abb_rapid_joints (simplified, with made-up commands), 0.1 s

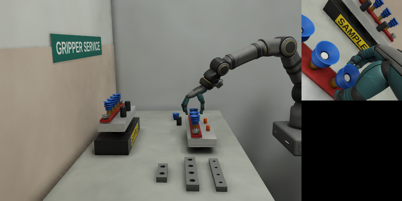R joints -23 27 -3 82 -19 37 33, 590 176 119, 0 0 -100, 100 0 0, 47, tips 12 10 104, 20 69 106, 5 69 105. Torso joints 488. Base. Camera 657 1385 413, 9 -98 -20, -100 -9 -3
MoveAbsJ [-22.9,27.1,-2.7,82.0,-18.9,37.2,32.6], v10, fine, tool0;
g_MoveTo 47.0;
Set_thumb [12.5,9.5,104.4];
Set_index [20.0,69.0,105.7];
Set_middle [5.0,69.1,105.4];
Set_torso [488.1];
Set_base [0.0,0.0,0.0];

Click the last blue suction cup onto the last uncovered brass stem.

MoveAbsJ [-22.6,26.8,-2.3,80.6,-18.4,38.9,31.7], v60, fine, tool0;
g_MoveTo 56.0;
Set_thumb [12.5,4.5,104.4];
Set_index [20.0,74.0,105.7];
Set_middle [5.0,74.1,105.4];
